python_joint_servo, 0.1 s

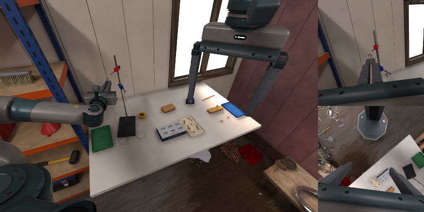R joints 116 11 -76 102 -61 102 -82, 441 39 550, 0 0 -100, 0 100 0, 128. L joints 68 87 -94 134 -20 -83 -74, 570 580 392, 84 54 -3, 53 -84 -2, 6. Torso joints 750. Camera 130 43 757, 69 36 -63, 47 -88 0
right.servo_j([2.018, 0.194, -1.325, 1.788, -1.062, 1.774, -1.438])
right.gripper.move(0.128)
left.servo_j([1.195, 1.514, -1.645, 2.339, -0.353, -1.442, -1.291])
left.gripper.move(0.006)
torso.move(0.750)

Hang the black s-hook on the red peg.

left.servo_j([1.192, 1.512, -1.641, 2.329, -0.377, -1.441, -1.261])
left.gripper.move(0.000)
